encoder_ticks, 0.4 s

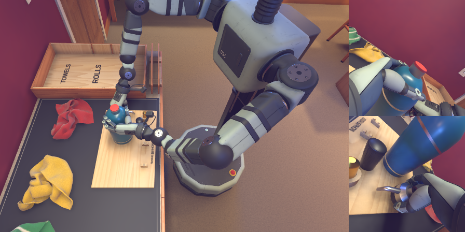R joints 103 13 4 93 -21 16 -48, 522 -172 841, 0 1 -100, 83 55 1, 46, tips 13 9 104, 20 68 105, 5 68 105, -8 34 51. L joints 77 17 43 83 -50 22 -6, 553 -73 987, 12 -99 -6, -99 -13 4, 79, tips 15 7 104, 18 -82 106, 3 -87 106, -11 -91 102. Torso joints 825. Base. Camera 582 439 1701, -28 -48 -83, -91 42 6
3220,2199,2092,3109,1811,2233,1500,46,13,9,104,20,68,105,5,68,105,-8,34,51,2921,2244,2537,2990,1480,2301,1978,79,15,7,104,18,-82,106,3,-87,106,-11,-91,102,825,0,0,2048

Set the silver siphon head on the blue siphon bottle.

3439,2208,2062,3257,1839,2172,1526,31,15,33,100,19,56,103,5,56,102,-8,34,49,2920,2243,2537,2988,1481,2301,1979,56,11,-16,107,17,-68,107,4,-73,105,-10,-82,104,825,0,0,2048
